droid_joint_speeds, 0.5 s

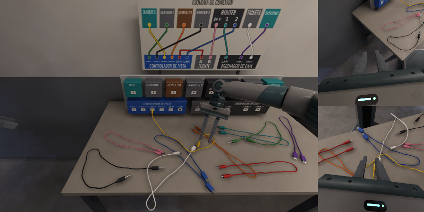R joints 91 39 -103 79 125 -92 -115, 568 -225 80, -51 27 -82, 47 88 0, 30. L joints 116 96 -98 107 106 -76 -23, 502 557 244, 47 -33 -82, -57 -82 1, 30. Torso joints 648. Base. Head 0 36. Camera 140 4 589, 81 0 -59, 0 -100 0

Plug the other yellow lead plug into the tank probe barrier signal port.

[0.00, -0.01, 0.00, 0.00, 0.00, 0.00, 0.01, 0.77, 0.00, 0.00, 0.00, -0.01, 0.01, 0.00, -0.02, 0.77, 0.000, -0.002, 0.024, -0.001, 0.00, 0.00]
